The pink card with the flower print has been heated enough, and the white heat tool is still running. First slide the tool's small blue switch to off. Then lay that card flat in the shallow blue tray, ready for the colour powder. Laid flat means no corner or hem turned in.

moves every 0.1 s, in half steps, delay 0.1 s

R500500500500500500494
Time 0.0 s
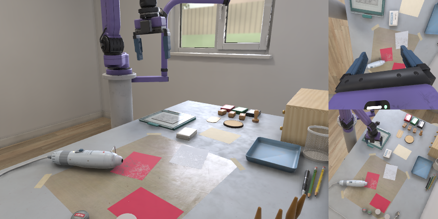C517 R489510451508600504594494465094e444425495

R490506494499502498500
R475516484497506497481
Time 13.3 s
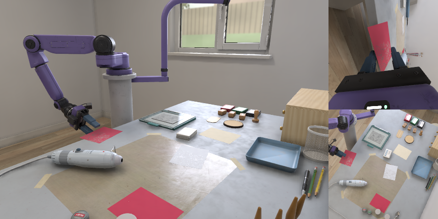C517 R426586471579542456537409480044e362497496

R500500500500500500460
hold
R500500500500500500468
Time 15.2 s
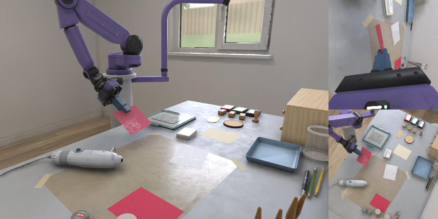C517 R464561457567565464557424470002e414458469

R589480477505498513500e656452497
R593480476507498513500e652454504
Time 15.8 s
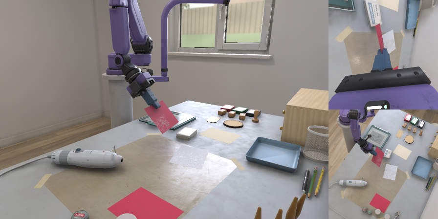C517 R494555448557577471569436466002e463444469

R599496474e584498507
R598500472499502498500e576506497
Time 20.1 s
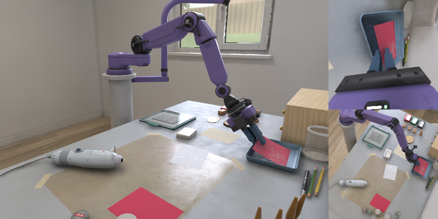C517 R581581426554576464563435457018e525479468

R498498501
R493492506
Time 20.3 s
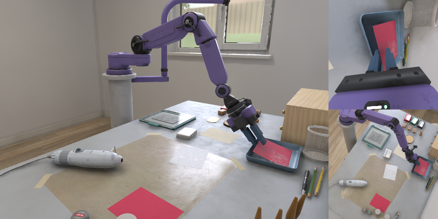C517 R581581426554576464563435457018e525479468

R486482510
R477470516
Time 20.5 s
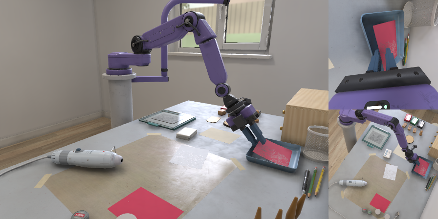C517 R580580426554576464563435457018e525478468

R468462519500500500530
R461454525502500501500
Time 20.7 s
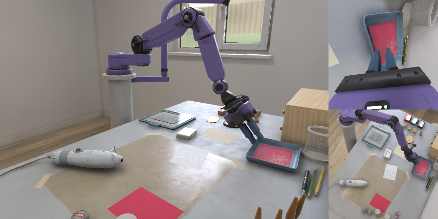C517 R578577428554576464563435457018e524474469

R456448530503500503540
R453446533503500503540
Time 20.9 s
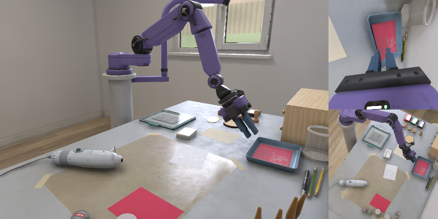C517 R574572431554577465563436457018e521467471

R453448533503500503540
R461458527501500504540
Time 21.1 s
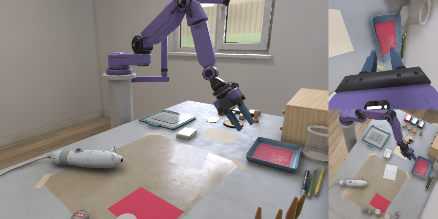C517 R568566434553578465564437456054e518460473

R474470519501500502500
R486484510
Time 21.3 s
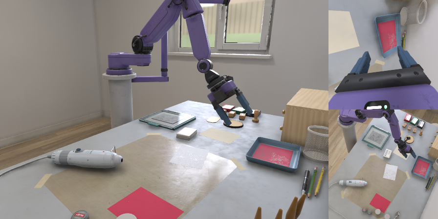C517 R564561437552578466565438456093e515454476

hold
hold
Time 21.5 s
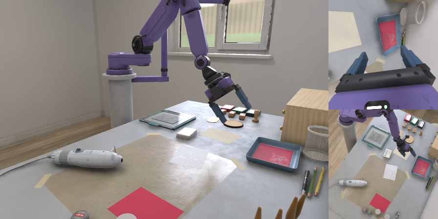C517 R562558439552579466565438456094e513452477

hold
hold
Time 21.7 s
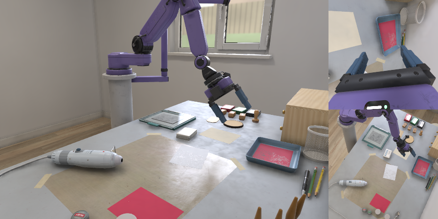C517 R562559439552579466565438456094e513452477

hold
hold
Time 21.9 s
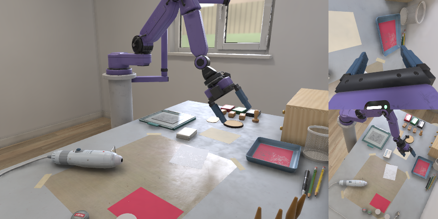C517 R562559439552579466565438456094e513452477

hold
hold
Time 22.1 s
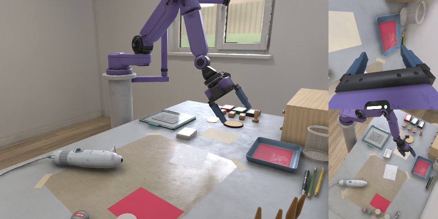C517 R562559439552579466565438456094e513452477

hold
hold
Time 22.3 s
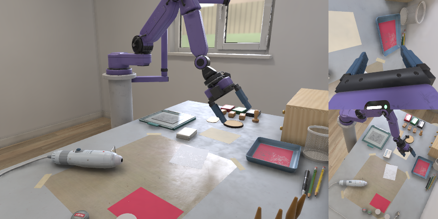C517 R562559439552579466565438456094e513452477

done
